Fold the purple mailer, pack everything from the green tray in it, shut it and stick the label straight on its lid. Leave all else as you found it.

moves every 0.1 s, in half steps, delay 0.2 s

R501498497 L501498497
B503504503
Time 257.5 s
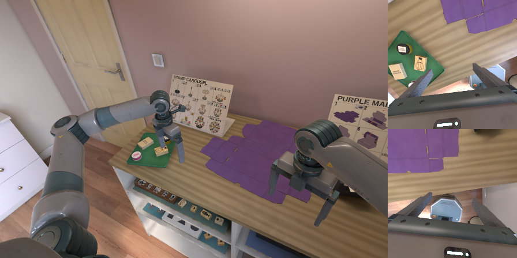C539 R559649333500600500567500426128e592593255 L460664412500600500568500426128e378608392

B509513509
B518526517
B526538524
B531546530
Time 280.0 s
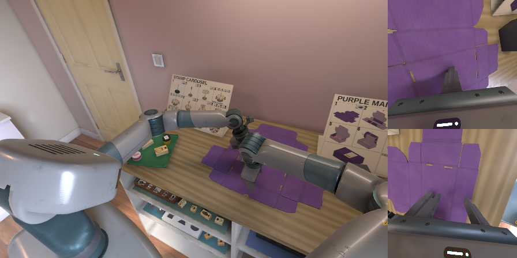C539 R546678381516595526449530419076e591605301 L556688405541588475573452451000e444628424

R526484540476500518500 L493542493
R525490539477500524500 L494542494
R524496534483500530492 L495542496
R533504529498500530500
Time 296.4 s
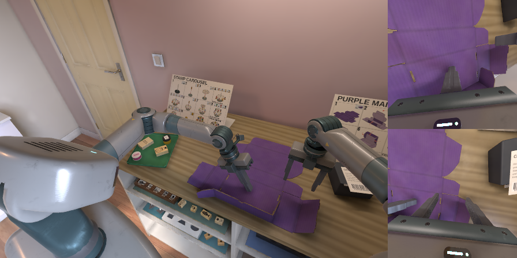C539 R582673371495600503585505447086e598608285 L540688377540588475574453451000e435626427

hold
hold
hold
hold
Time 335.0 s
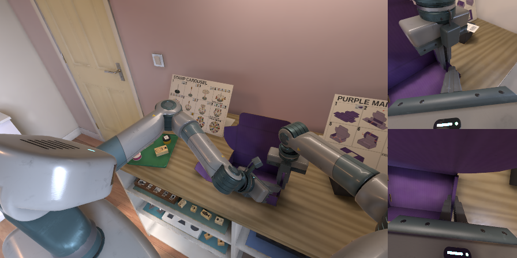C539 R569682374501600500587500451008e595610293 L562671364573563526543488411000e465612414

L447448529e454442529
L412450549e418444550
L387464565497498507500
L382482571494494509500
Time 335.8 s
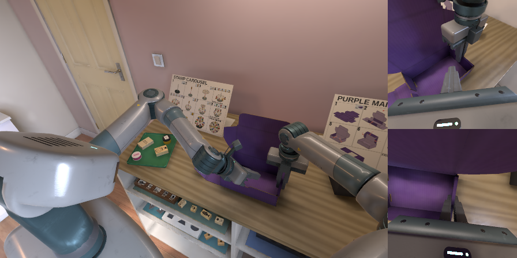C539 R569682374500600500587500451008e595609293 L545664374568568526545488411000e446603424

L421508562470468531500
L423508561469468529500
L423508561469468529500
L422508559469468529500
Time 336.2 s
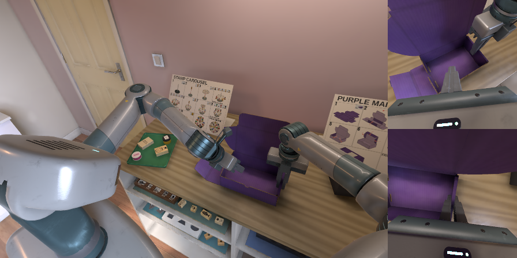C539 R569682374500600500587500451008e595610293 L530664385553581524561483423000e435599428

L423508561470468531500e438490514
L421510562470468531500e443494510
L418514564471472528500e434502511
L412518566470478524500e418512512
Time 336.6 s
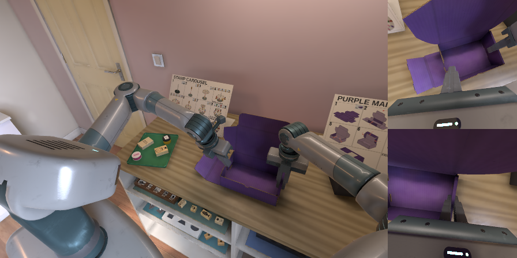C539 R569682374500600500587500451008e595610293 L518666395536592517576482437000e424598430

L403526571471488518500
L396532578474496514500
L391536582476500511500
L393536578478502510500
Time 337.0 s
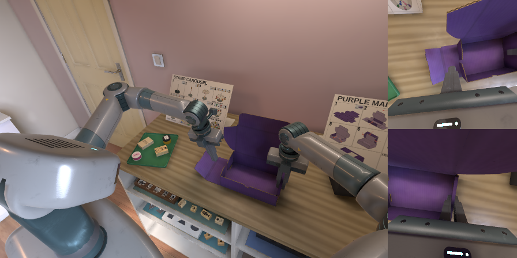C539 R569682374500600500587500451008e595610293 L505668405521598506586484451000e412598432

L420526556483502506500
L452516533
hold
L495502503
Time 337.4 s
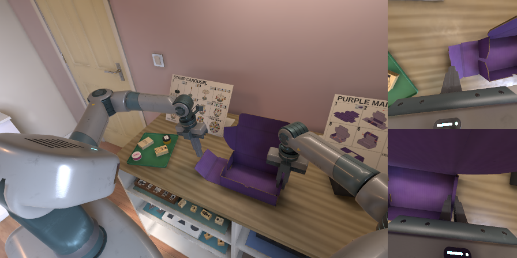C539 R569682374501600500587500451008e595610293 L489674417516598493586483452000e394604433

hold
hold
hold
hold
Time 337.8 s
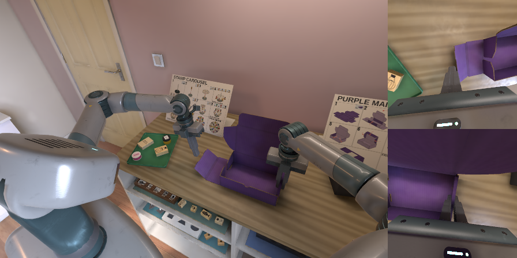C539 R568682374500600500587500451008e595610293 L486675419515598491586482452000e391605432

L502498496
hold
L502498496
hold
L501498497
hold
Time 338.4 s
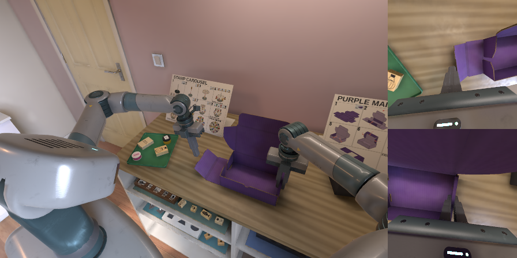C539 R568682374500600500587500451008e595610293 L486675418515598491586482452000e392605432

hold
L502532499e506512501
L503562498e508526502
L510578494497500495500e507538503
L520566487494500487500
L533534481490500480500
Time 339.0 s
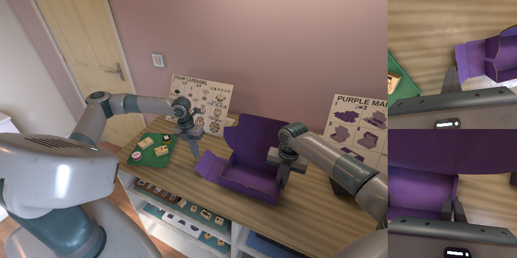C539 R568682374500600500587500451008e595610293 L487680418515598491586482452000e392606433

L542504476487500475500
L545484474
L545478474
L545468474
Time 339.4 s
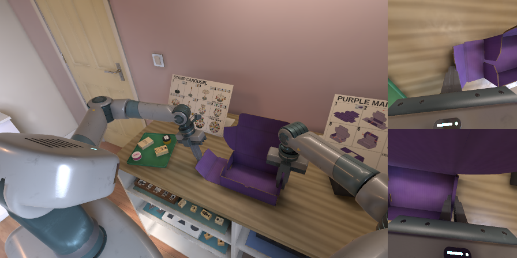C539 R568682374500600500587500451008e595610293 L491685416525596486584472454000e391611432

L543460475498500497500
L542454476498500497500
L542452473498500494514
L548452472498500494500
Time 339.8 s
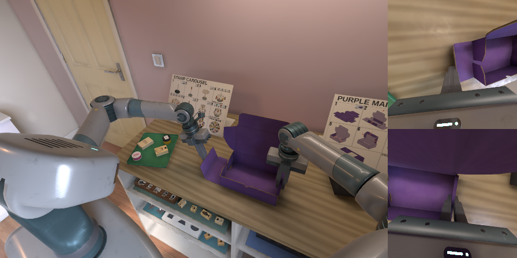C539 R568682374501600500587500451008e595610293 L497682412528595484583468454000e395611433

L555456467497500492509
L558464465494500490500e545488500
L560472464491500487500
L558480465490500485500
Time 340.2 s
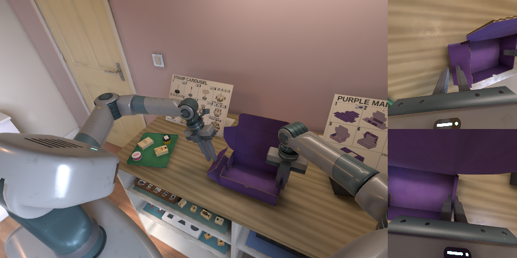C539 R568682374501600500587499451008e595610293 L505674408531594483582465455022e400609433

L553488468492500484500
L540494477
L524496485
L510500494498500497500
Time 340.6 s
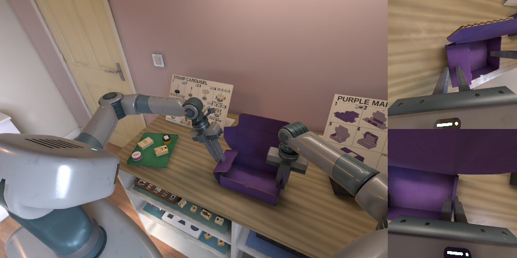C539 R568682374500600500587500451008e595610293 L514671403538590479579457456022e405609433

hold
hold
hold
L513502491497500495500
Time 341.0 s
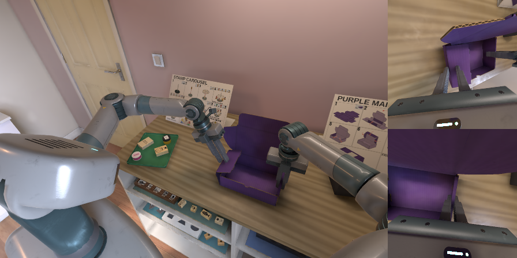C539 R568682374500600500587500451008e595610293 L516670402540589478578454457023e406609433

L525504484496500493500
L525512484501500502500
L519520488510500515504
L508530495516500528500
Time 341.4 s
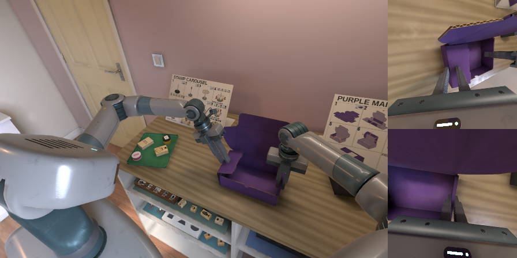C539 R568682374500600500587500451008e595610293 L518670401542588476577452458023e406610433

L501534497520500535500
L497540499524500542500
L497540499525500543500
L498534501523500540497
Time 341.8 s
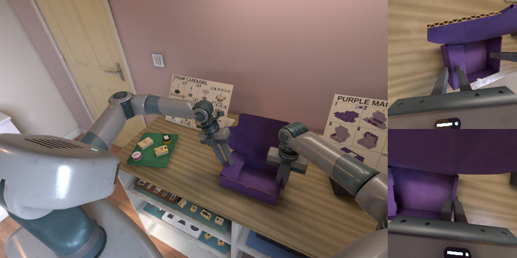C539 R568682374500600500587500451008e595610293 L520674400531594483582465454027e415608433

L497528502520500535496e589474476
L497520502518500531500
L497516502517500530504
L496516500520500535500
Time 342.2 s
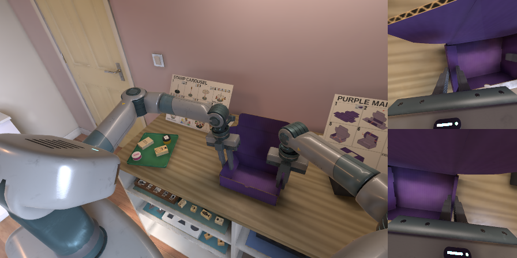C539 R568682374500600500587500451008e595610293 L520679400511599494587487452023e430604430

L496514500521500536500
hold
L497506502508500512492
L497504502500500496500
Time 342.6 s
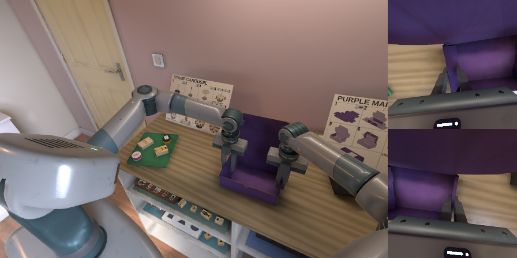C539 R568682374500600500587500451008e595610293 L520681400494600503587507451028e443600425

L498502501493500485490
L498502501492500484500
L499500498491500487500
L497500499495500492500
